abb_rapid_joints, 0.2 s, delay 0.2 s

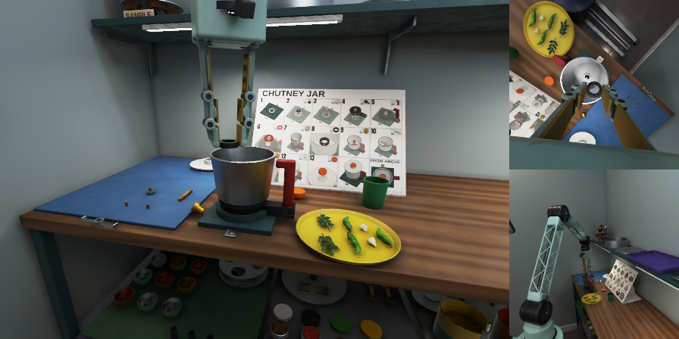R joints 16 28 100 1 51 -160, 751 -198 180, 2 0 -100, 59 81 1, 39. Torso joints 31. Camera 416 180 266, 55 -77 -30, -81 -58 1
MoveAbsJ [15.5,27.9,100.3,0.6,50.7,-159.7], vmax, fine, tool0;
g_MoveTo 39.4;
Set_torso [31.5];

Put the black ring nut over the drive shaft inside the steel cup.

MoveAbsJ [16.7,29.3,104.5,-0.4,45.8,-158.9], vmax, fine, tool0;
g_MoveTo 31.6;
